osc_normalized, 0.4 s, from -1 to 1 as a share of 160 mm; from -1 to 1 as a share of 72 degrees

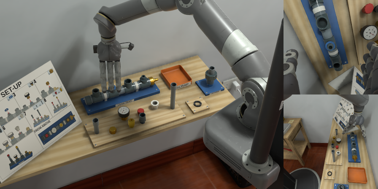R 735 112 140, -2 1 -100, -80 60 3, 152, tips 0 -90 177, 30 91 178, 0 90 178, -30 91 178. Base. Camera -484 941 1395, 56 -46 -68, -64 -77 -1

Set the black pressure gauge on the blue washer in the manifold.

[-0.012, 0.006, 0.017, 0.007, -0.024, -0.021, -0.78, 0.000, 0.080, -0.004, 0.000, -0.077, 0.002, 0.000, -0.083, -0.007, 0.000, -0.078, 0.005, 0.000, 0.000, 0.000]
